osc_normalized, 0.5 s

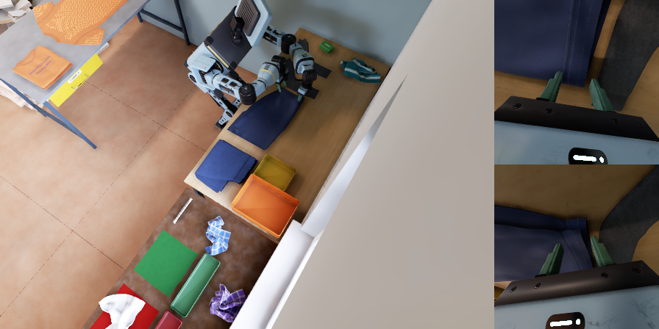R 505 2 46, 27 -7 -96, 5 100 -6, 53. L 648 3 46, -8 -6 -100, 2 100 -6, 52. Base. Camera 1031 -1176 1725, -23 31 -92, 84 54 -3

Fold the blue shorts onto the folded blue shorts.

[0.003, 0.004, -0.117, 0.000, 0.000, 0.000, 0.04, 0.000, -0.002, -0.119, 0.000, 0.000, 0.000, 0.05, 0.000, 0.000, 0.000]
